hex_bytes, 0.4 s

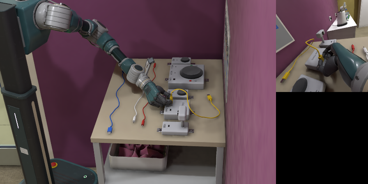R 82 1143 1689, 83 53 -17, -11 -15 -98, 4, tips 22 33 106, 19 59 108, 7 45 63, -11 43 55, -22 42 50. Base. Camera 1981, -3 54 84, 100 6 0

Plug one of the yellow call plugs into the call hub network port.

87D81A7BE8317F6865FFF7ED7F88087F98027F4800800800800800800800800800800800800
